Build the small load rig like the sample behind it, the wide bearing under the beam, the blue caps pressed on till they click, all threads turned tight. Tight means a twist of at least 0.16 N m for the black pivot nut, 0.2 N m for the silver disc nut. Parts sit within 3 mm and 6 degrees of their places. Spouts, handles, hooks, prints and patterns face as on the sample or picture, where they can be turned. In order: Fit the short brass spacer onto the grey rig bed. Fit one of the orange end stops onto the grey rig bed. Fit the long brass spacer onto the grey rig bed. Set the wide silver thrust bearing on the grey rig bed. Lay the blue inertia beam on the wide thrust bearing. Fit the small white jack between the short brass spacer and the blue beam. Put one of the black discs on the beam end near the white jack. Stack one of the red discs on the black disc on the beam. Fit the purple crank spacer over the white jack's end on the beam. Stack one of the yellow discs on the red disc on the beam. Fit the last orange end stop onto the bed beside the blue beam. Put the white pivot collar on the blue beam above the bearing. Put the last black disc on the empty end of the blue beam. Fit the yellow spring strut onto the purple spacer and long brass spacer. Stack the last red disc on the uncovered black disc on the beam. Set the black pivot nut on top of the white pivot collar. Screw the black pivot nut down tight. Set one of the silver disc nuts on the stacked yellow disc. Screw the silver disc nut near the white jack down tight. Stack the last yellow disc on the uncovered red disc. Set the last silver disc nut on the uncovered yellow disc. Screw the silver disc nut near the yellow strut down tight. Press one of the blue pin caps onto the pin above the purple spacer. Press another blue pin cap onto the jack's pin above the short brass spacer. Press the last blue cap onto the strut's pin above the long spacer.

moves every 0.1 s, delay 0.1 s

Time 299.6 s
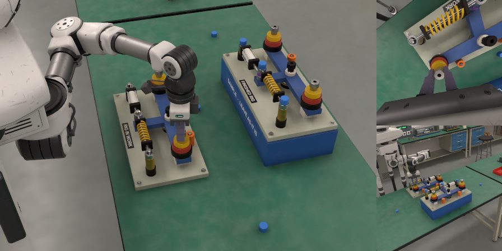C543 R490732491499600500505500600022e418688542

R500500500500457500500
R500500500500444500500
R500500500500442500500
R500500500500442500500
R500500499500442500500
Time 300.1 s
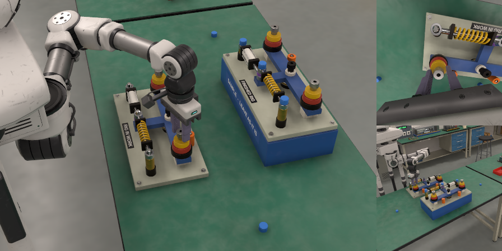C543 R490732492500600500433499574033e417683542

R500500499500442500500
R500500500500443500500
R500500500500443500500
R500500500500442500500
R500500500500442500500
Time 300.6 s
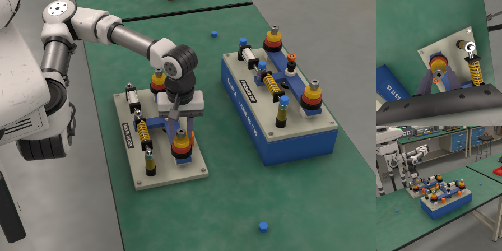C543 R490732492499600500401499483033e415675540

R500500500500442500500
R500499500500442500500
R500499500500442500500
R500500500500442500500
R500500500500443500500e499496499
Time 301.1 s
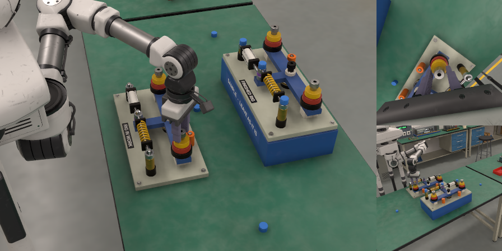C543 R490732492499600500462500408033e414665538

R500500500501443500500e501500500
R501500500500442500500e500499500
R500500500500442500500e500501500
R500500500500442500500e499499500
R500501500501443500500e501506502
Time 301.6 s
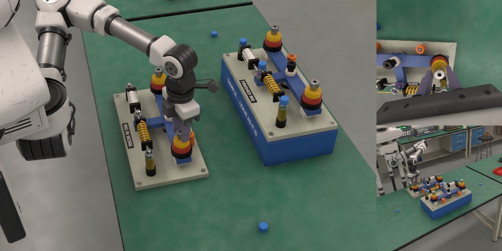C543 R490732492500600500558500418033e414663537

R500500500501442500500e500502501
R500500500500442500500e500498499
R500499500500442500500e500499500
R500500500500442500500
R500501500500446500467e499491497
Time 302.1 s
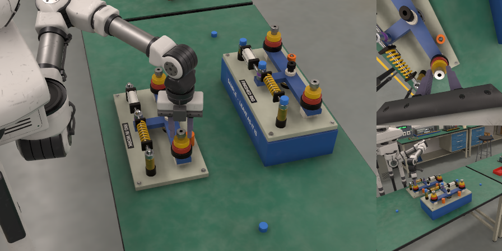C543 R490732492500600500600500505033e414663537

R500500500500464500500
R500500500500485500500
R500500500
hold
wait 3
R500500500500523500500
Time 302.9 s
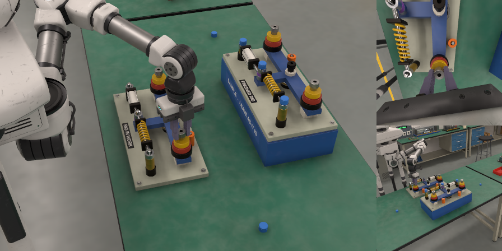C543 R490732492500600500589500546023e414660536

R500500500500546500500
R500500500500558500500
R500500500500558500500
R500500500500559500500e502522506
R500500500500559500500
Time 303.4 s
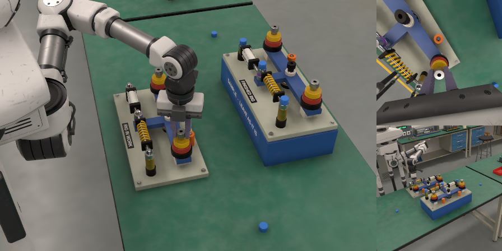C543 R490732492500600500597500477023e414667538

R500500500500559500500
R500500500500559500500
R500500500500560500500
R500500500500560500500
R500500500500559500500
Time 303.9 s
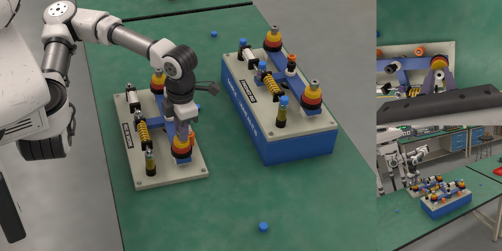C543 R490732492500600500530500405023e415677541

R500500500500559500500
R500500500500559500500
R500500500500559500500e504519502
R500500500500559500500
R500500500500559500500e499498500
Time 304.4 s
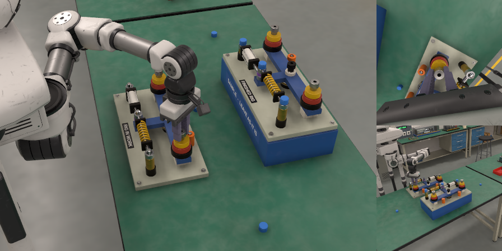C543 R490732491500600500434500425023e417685542

R500500500500559500500
R500500500500559500500e500500500
R500500500500559500500e502505500
R500500500500559500500e500494499
R500500500500560500500e500495499
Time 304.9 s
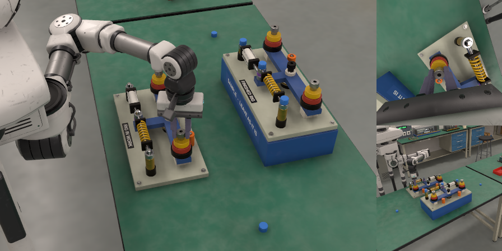C543 R490732491500600500402500518023e417686542

R500500500500558500500
R500500500500549500500
R500500500500539500500
R500500500500534500500e498489499
R500500500500531500500
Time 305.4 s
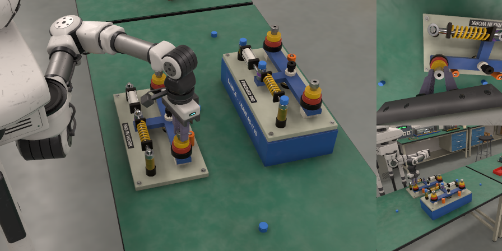C543 R490732491500600500453500588023e418687542

R500500500500520500500
R500500500500509500500
hold
hold
R500500500500503500500
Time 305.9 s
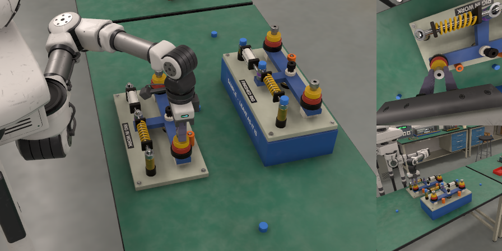C543 R490732491500600500481500598023e417685542

R500500500500505500500
R500500500500505500500
hold
hold
R500500500500503500500
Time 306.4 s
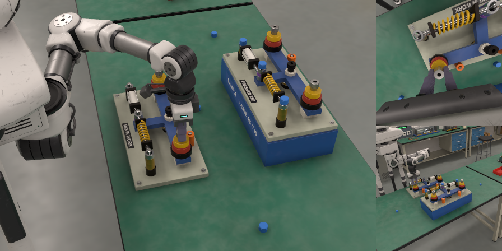C543 R490732491500600500486500599023e417685542

R500500500500505500500
R500500500500506500500
R500500500500507500500
R500500500500507500500
R500500500500507500500
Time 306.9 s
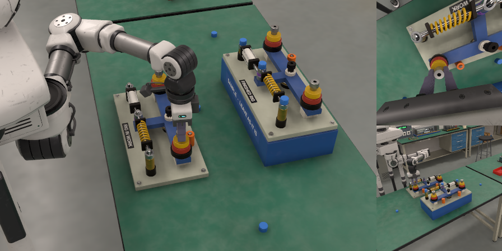C543 R490732491500600500493500600023e417686542

R500500500500505500500
R500500500500498500500
hold
hold
hold
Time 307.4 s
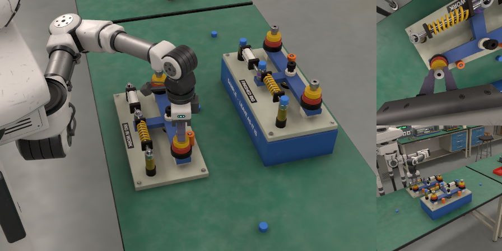C543 R490732491500600500496500600022e417686542

hold
R500500500500503500500
R500500500500505500500
R500500500500505500500
hold
hold
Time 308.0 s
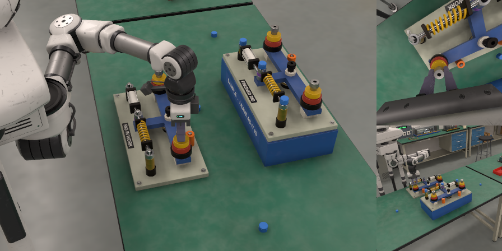C543 R490732491500600500500500600022e417686542

R501500500
hold
hold
R501500500500501500514
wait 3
R501500500
hold
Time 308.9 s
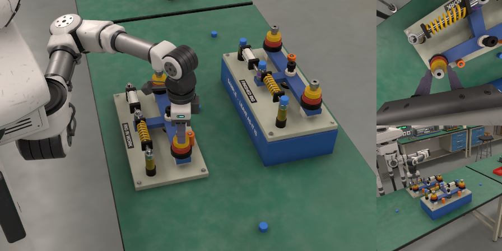C543 R491732491500600500501500600036e418686542

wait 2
R500496500
R501491500
R505485498500499500500
R511482496500499500508
R522483492500498500500
